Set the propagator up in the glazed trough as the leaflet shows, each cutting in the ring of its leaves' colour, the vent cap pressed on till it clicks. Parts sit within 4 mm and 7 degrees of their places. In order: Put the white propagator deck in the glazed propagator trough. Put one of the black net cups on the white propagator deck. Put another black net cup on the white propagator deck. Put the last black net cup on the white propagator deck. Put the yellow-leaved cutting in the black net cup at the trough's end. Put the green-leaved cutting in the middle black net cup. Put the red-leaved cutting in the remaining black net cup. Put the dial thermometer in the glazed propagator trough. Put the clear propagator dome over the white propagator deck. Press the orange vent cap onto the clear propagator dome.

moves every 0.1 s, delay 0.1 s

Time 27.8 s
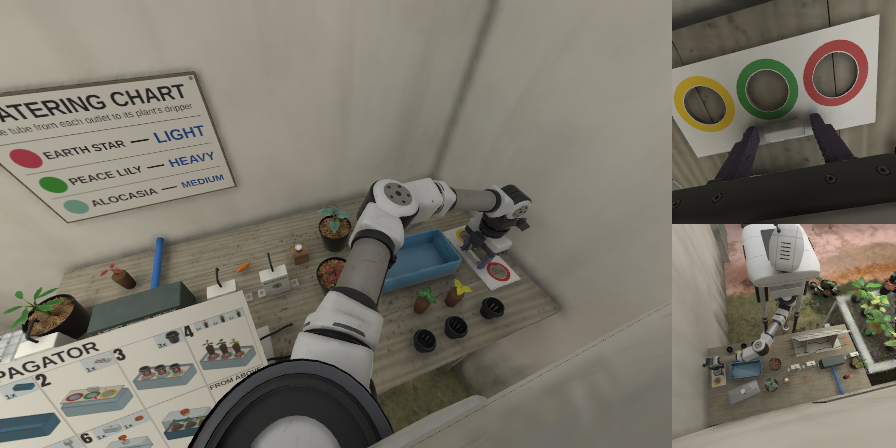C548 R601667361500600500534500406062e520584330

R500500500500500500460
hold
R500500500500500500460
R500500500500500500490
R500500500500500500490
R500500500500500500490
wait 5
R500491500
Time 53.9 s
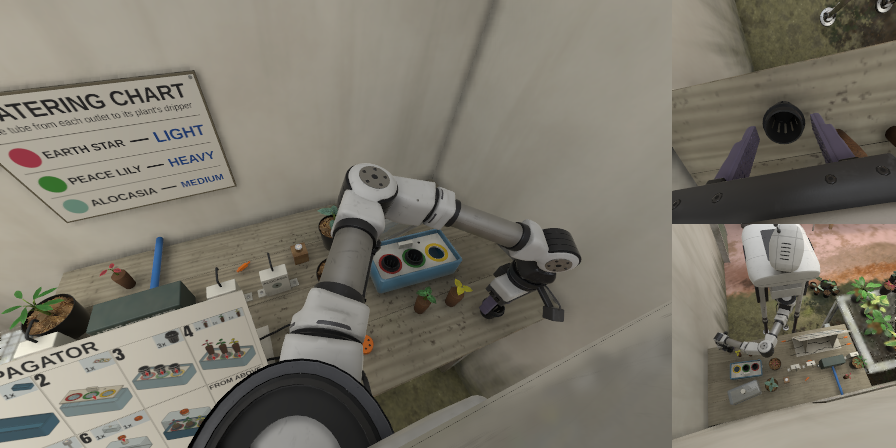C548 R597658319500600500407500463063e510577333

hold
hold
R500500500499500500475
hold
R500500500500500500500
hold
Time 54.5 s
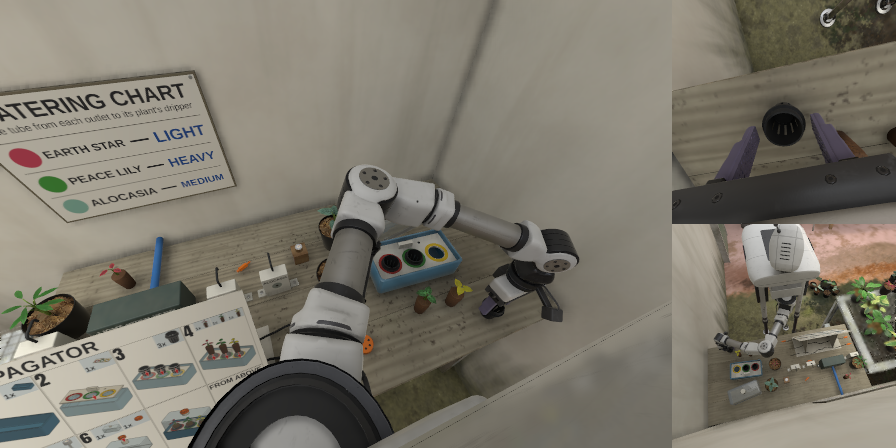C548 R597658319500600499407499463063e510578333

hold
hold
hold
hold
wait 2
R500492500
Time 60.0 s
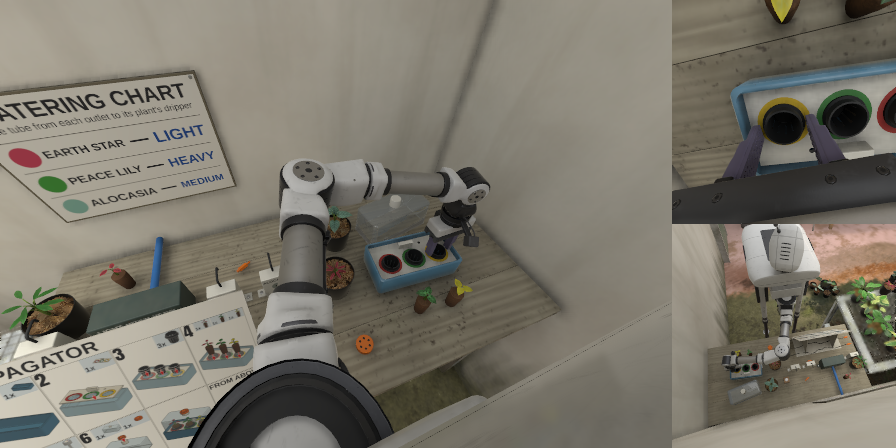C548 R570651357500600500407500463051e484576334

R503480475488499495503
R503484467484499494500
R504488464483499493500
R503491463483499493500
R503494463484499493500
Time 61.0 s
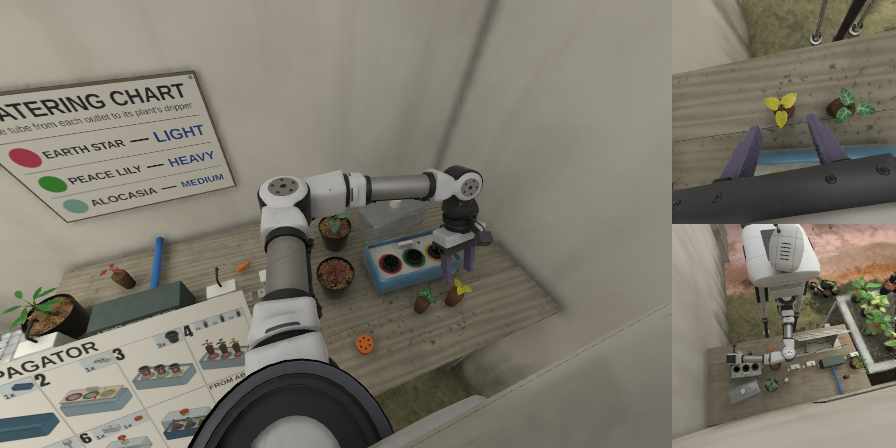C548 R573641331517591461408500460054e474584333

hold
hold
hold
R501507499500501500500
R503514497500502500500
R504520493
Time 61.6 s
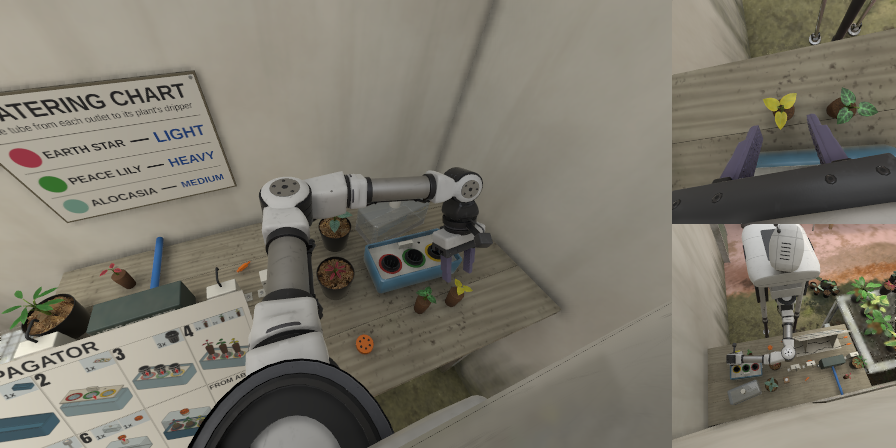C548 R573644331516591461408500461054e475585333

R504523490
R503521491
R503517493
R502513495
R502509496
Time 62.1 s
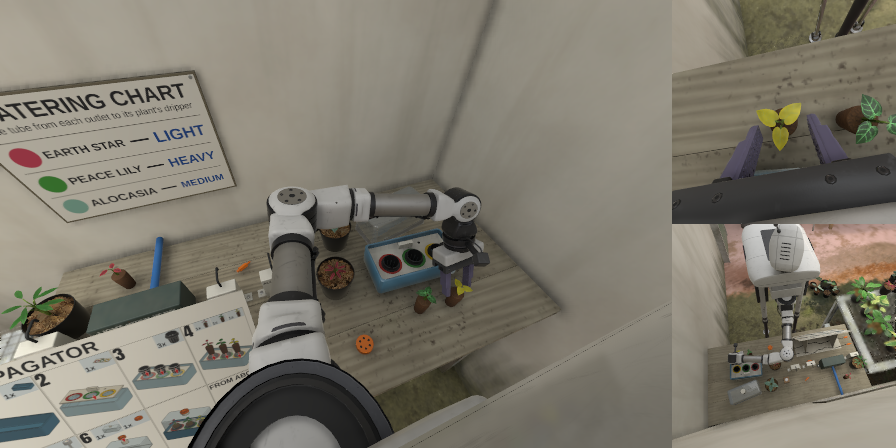C548 R575654326516591461408500462054e477590333

hold
hold
R500500500
hold
R500500500500500500474
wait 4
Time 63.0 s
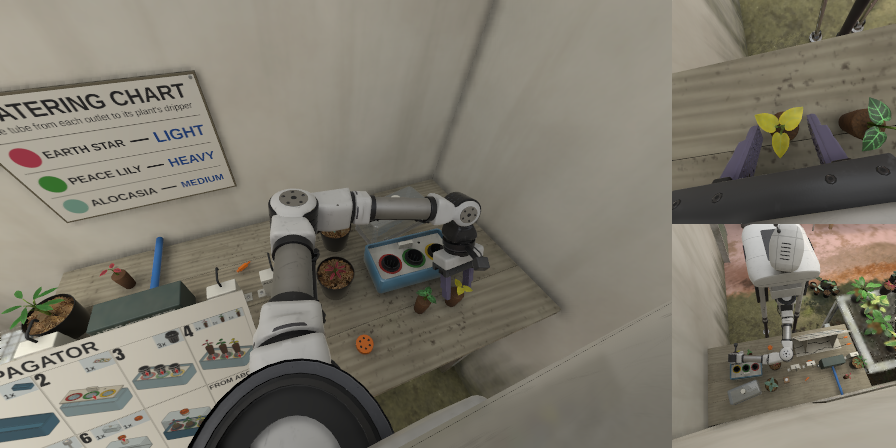C548 R575656326516591461408500462049e477591333

hold
hold
hold
R500492500
R500482501500499500500
R499470504500495500500
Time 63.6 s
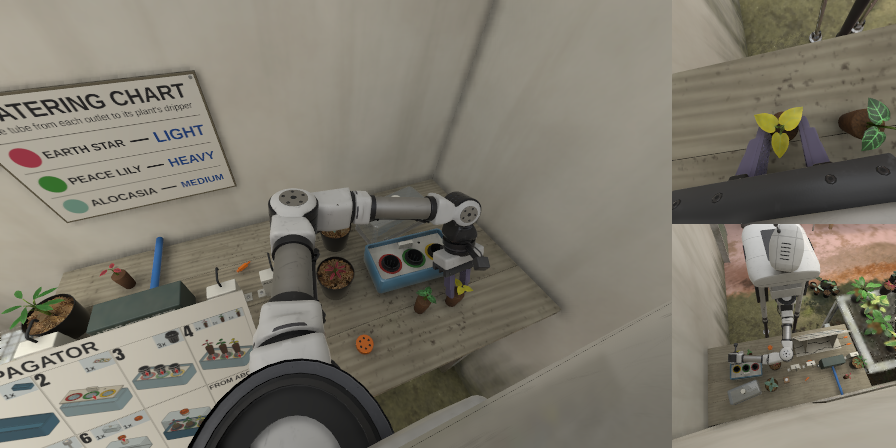C548 R575654326516591461408500462033e477591333

R499461509500491500500
R497457519500487500500
R495459529500485500500
R494468539500485500500
R493480546500485500500
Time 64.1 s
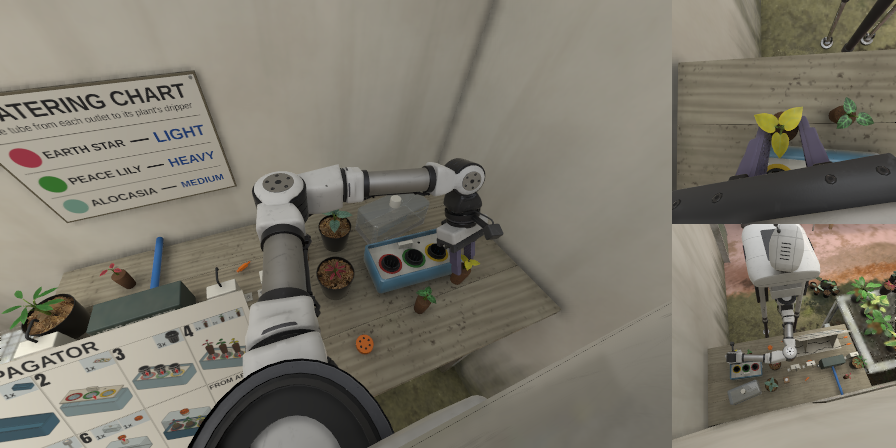C548 R574634334523591465416500445033e472580333

R493494546499486500500
R493504541500489500500
R495509529501493500500
R497510517
R499506507500499500500
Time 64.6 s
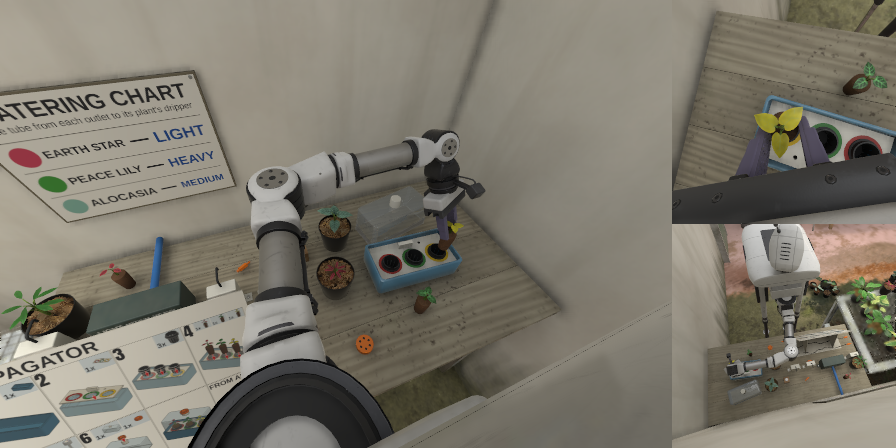C548 R570631356530591470430500428033e471579332

R500502502
R500500500
hold
R500501500
R500509501
R499518501
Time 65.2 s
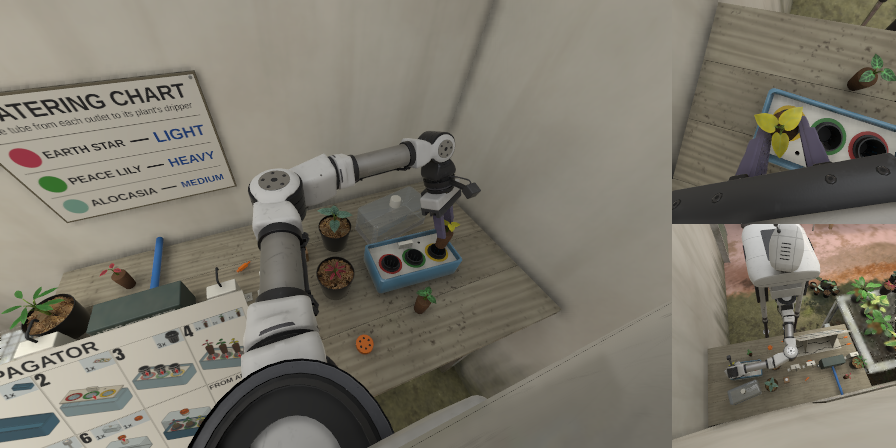C548 R570633358530591471431500428033e472580333

R499525501
R500528501
R500525500
R500519500
R500514500
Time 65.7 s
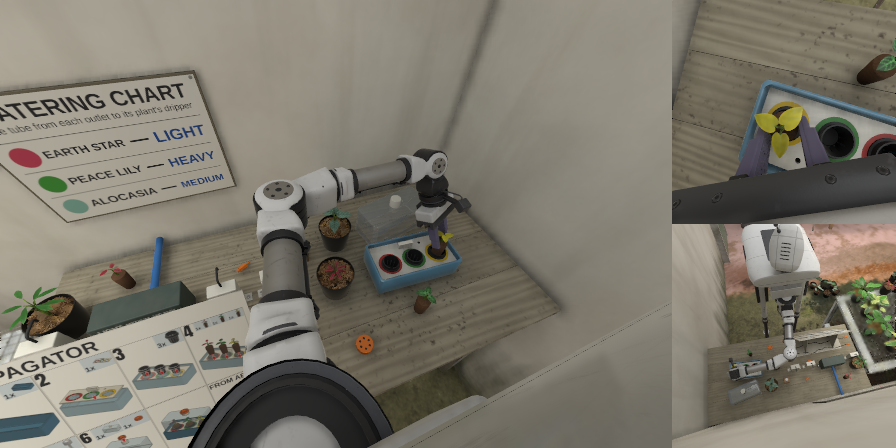C548 R570645358530591470431499428033e472586332

R500509500
R500505500
hold
hold
R500500500
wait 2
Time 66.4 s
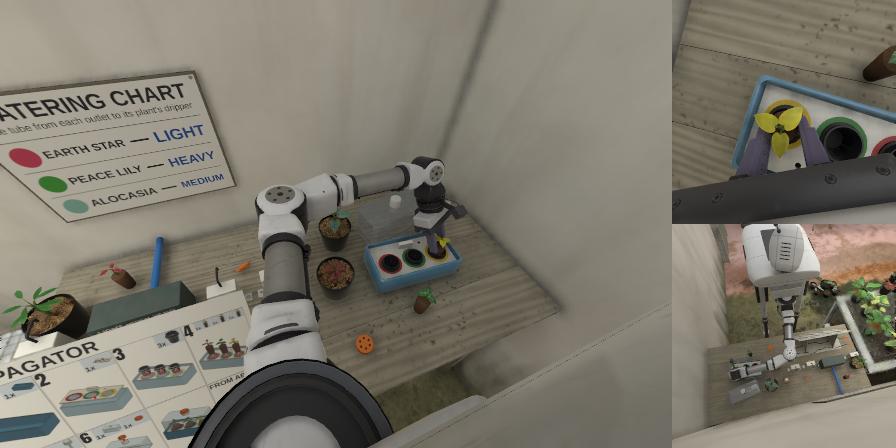C548 R570650358530591471431500428033e472588332

hold
R500500500500500500514
hold
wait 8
R500500501
hold
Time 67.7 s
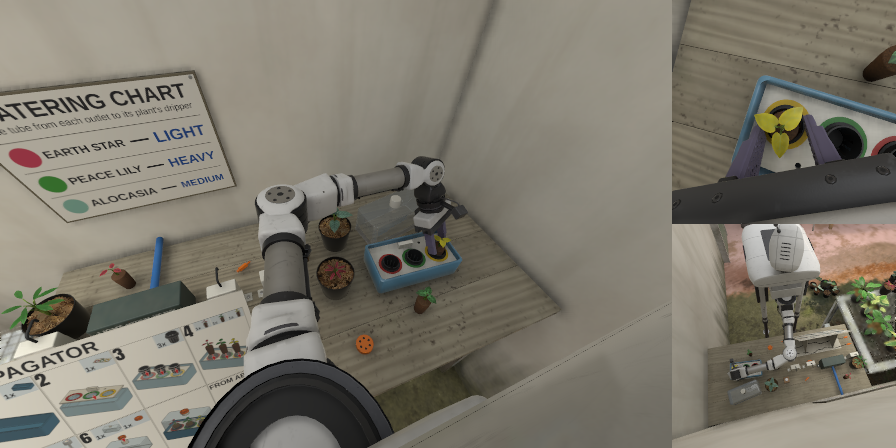C548 R570650358530591470431500428047e472588332

hold
R497494502
R494486505
R492477507
R491472508
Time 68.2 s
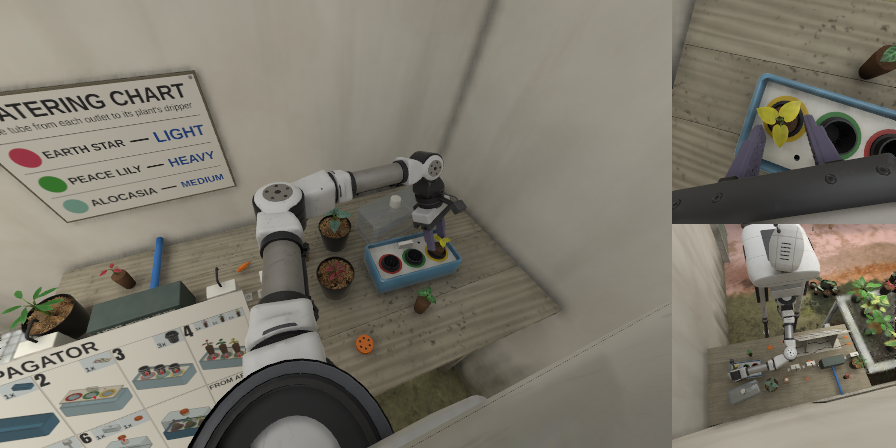C548 R568646359530591470431500428047e471587332

R491472506500499500500
R492476501500498500508
R490483488500493500500
R489489476500488500500
R488495471500484500500
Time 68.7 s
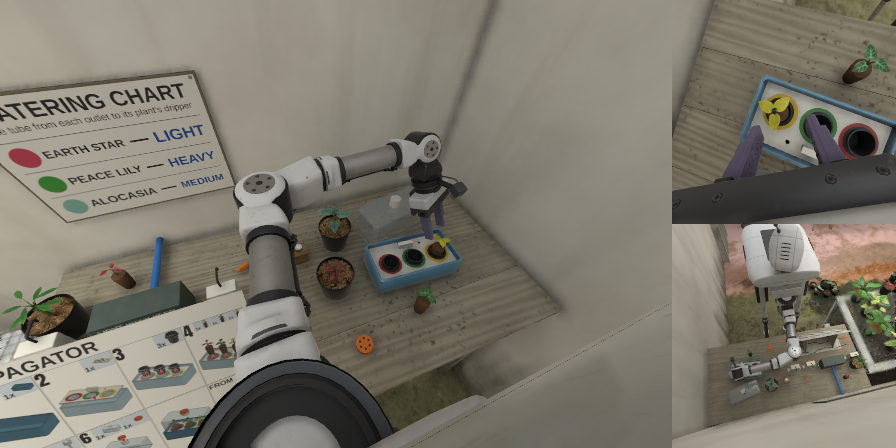C548 R563633358533591473437500423055e466580331

R487499470500483500500
R487502469500482500500
R487504469500482500500
R487506470499482500500
R486507470499481500500
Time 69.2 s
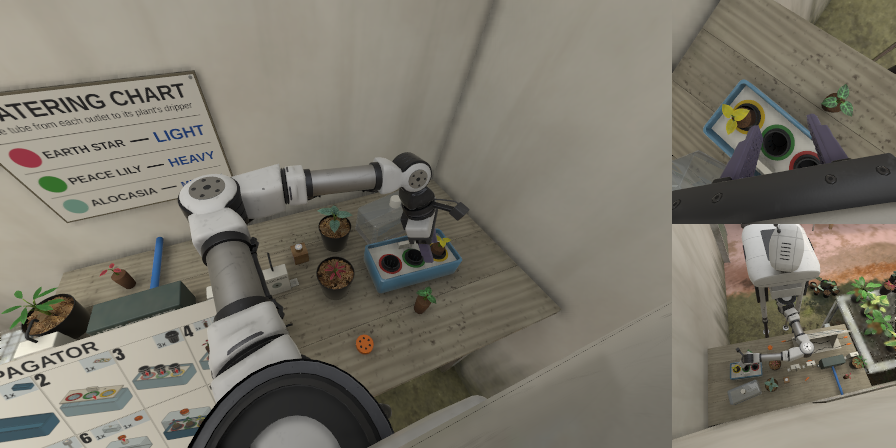C548 R556633341540591486465501406055e448576323

R486509471500481500500
R487510471500482500500
R487511472499483500500
R487513473499484500500
R490512479500489500500
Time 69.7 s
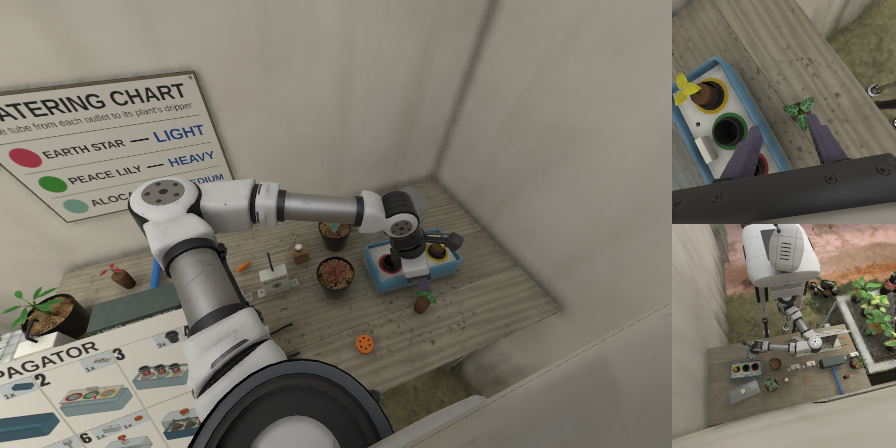C548 R549638325542591500499500400055e436571315

R493509486500495500500
hold
R499501498
R500500500
hold
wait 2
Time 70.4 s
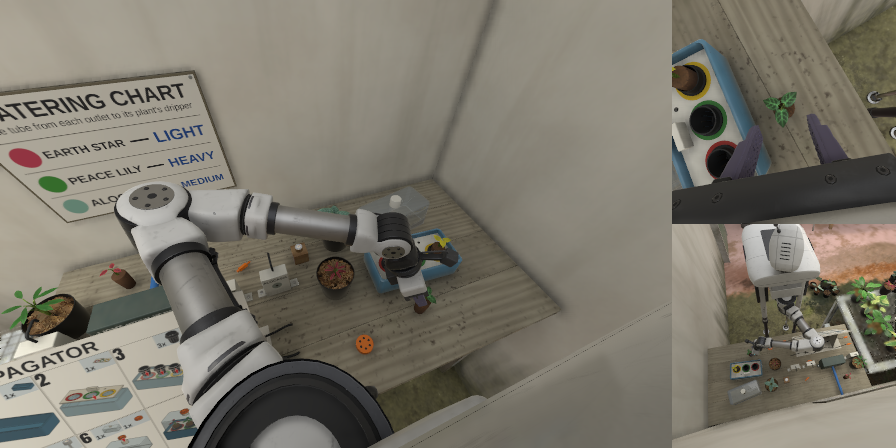C548 R546642320542591503506500400055e433571313

R503506500500498500500
R506513500500496500500
R509520500
R511524501
R510522501
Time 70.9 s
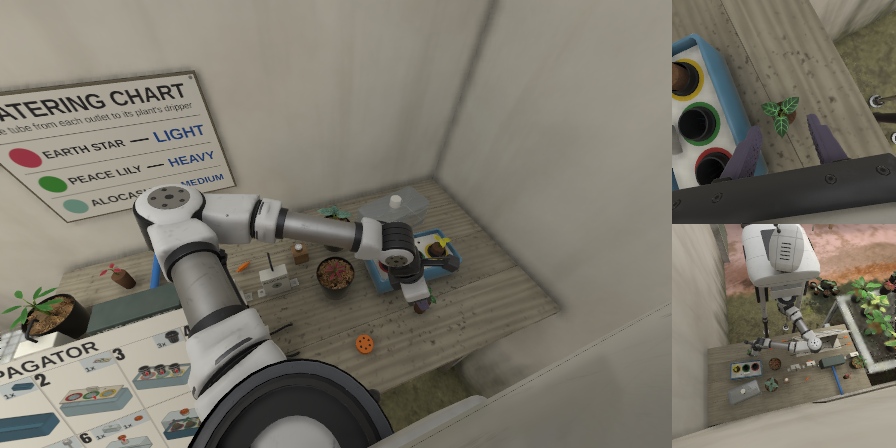C548 R549648320542591504510500400055e435574315

R507516500
R505511500
R504508500
R502505500
hold
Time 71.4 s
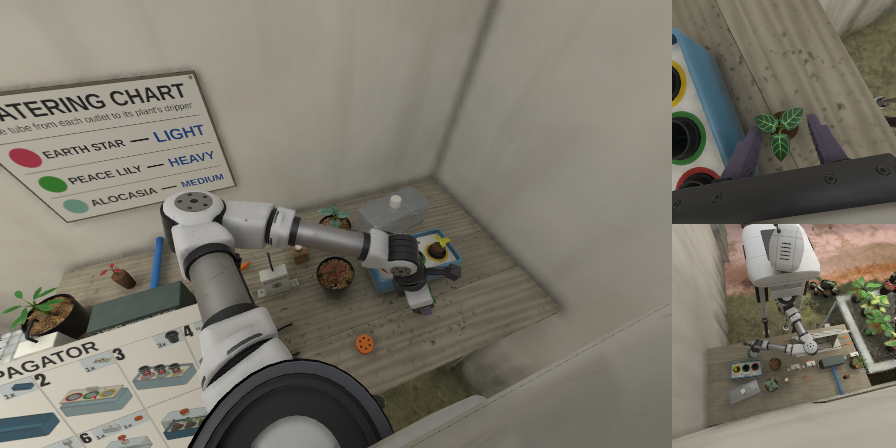C548 R553655320542591504509500400055e440580318

hold
hold
R500500500500500500474
hold
hold
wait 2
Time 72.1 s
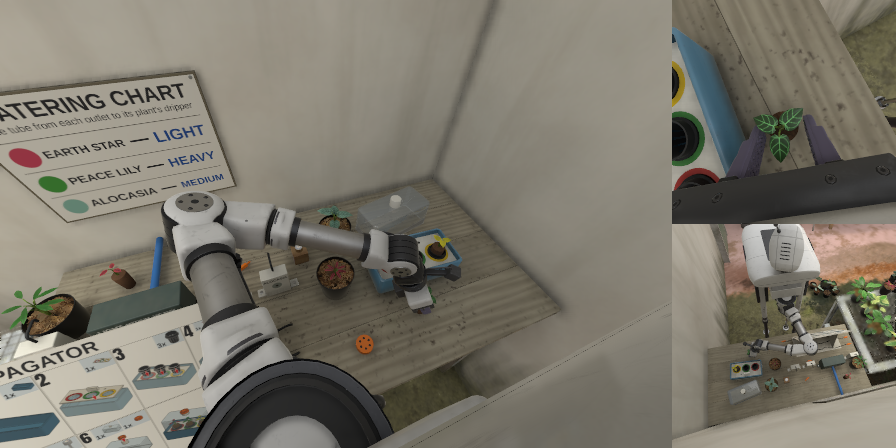C548 R553656320542591504510500400039e440581319

hold
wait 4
R500491500
R500482501500499500500
R500476502500494500500
R500473503500489500500
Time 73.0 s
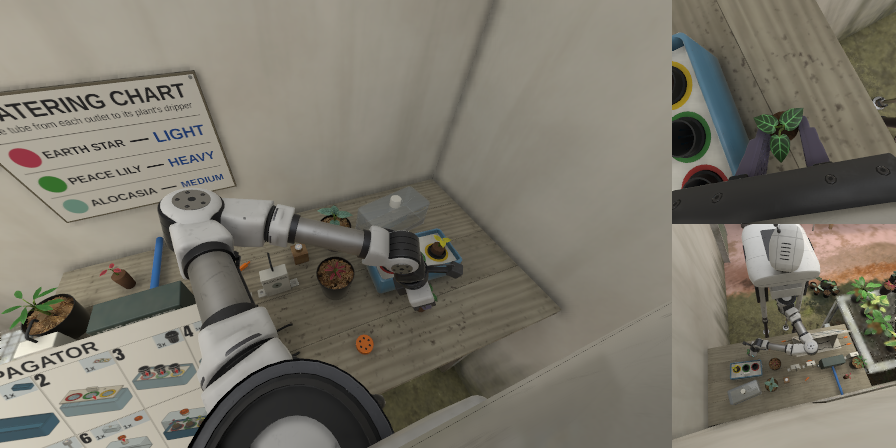C548 R553652321542591504510500401033e440578318

R500475506500485500500
R500479508500482500500
R500481511500481500500
R500482514500481500500
R500485516500481500500
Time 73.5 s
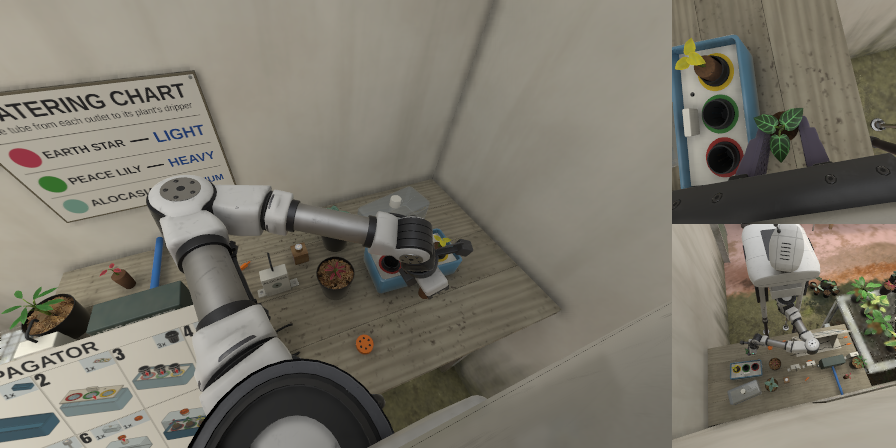C548 R553639324539591516538500407033e440572318

R500487518500481500500
R500489520500481500500
R500491520500481500500
R500493521501481500500
R500495521501481500500
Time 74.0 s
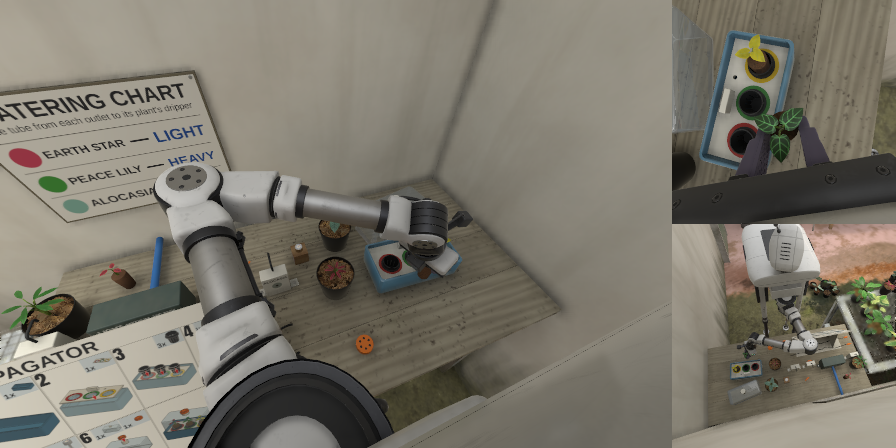C548 R553632334531591528568499427033e444568321

R500497522500481500500
R499499522500481500500
R499501522500481500500
R499502522500482500500
R500504519500487500500
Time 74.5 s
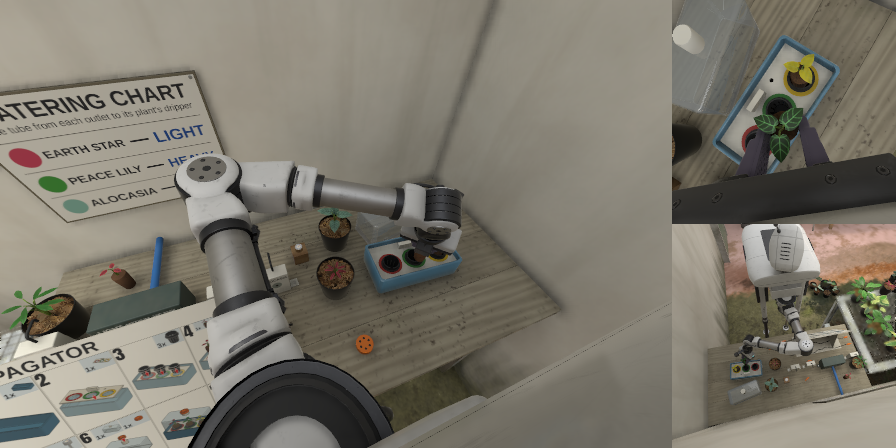C548 R552631346519591538590499456033e451567324

R500506515501493500500
R500504508501497500500
hold
hold
R501508499
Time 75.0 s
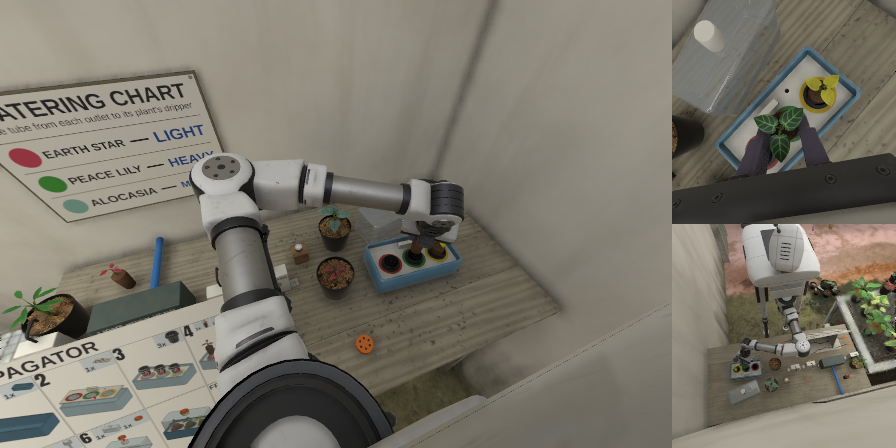C548 R552633353514591540595500468033e454568326

R501518498
R501525498
R500528499
R500524500
R500518500
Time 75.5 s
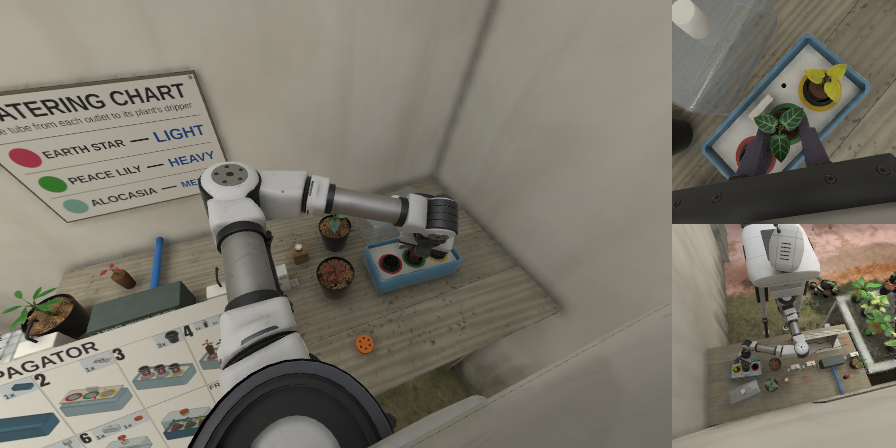C548 R552643352514591540595500468033e455573327

R500513500
R500510500
hold
R500501500
hold
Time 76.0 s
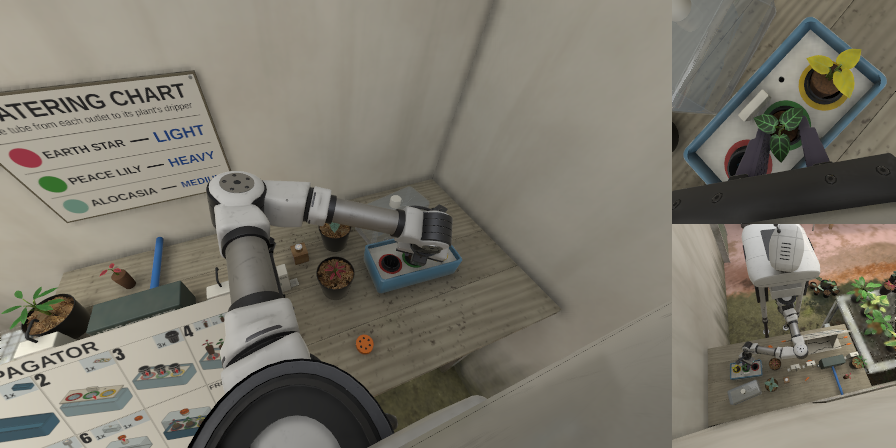C548 R552650352514591540595500468033e456577327

hold
R500501500500500500514
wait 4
R500500501
hold
hold
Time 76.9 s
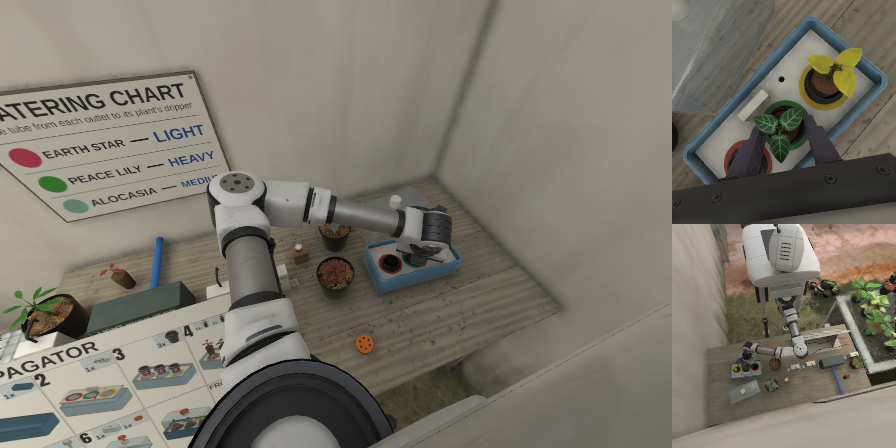C548 R552650352514591540595500468047e456577327

hold
R499492496
R498483492
R496475489
R495471487
R491474489
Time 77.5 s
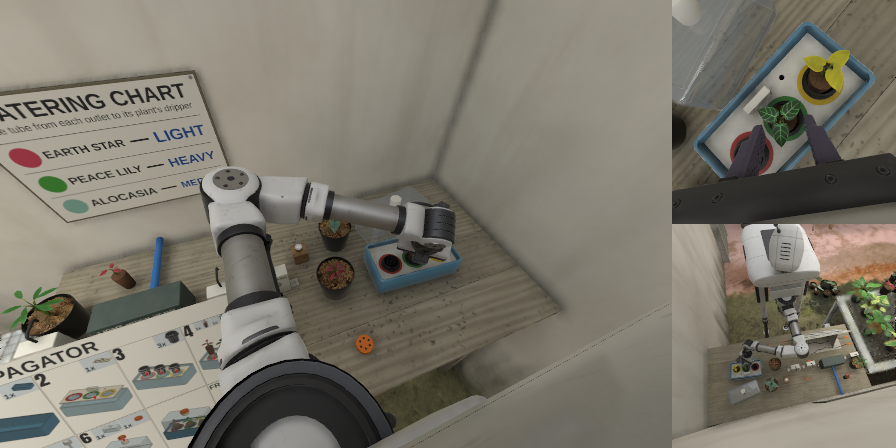C548 R552643349514590540595500468047e454574326

R486479493500499501508
R472485497500497501500
R459490499499494500500e463488477
R449493500499489500500e458492472
R444494500500485500500e458493468
